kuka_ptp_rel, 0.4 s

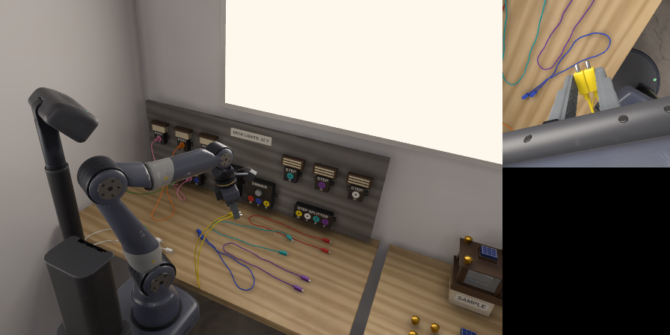R joints 25 -10 101 -5 76 22, 318 -138 304, 18 -17 -97, -71 -70 -1, 25. Torso joints 425. Base. Camera -566 -613 1037, 79 38 -49, 45 -89 4

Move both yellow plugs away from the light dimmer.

PTP_REL {A1 11.89, A2 9.88, A3 3.16, A4 -1.82, A5 -12.06, A6 8.06}
GRIP(0.0)
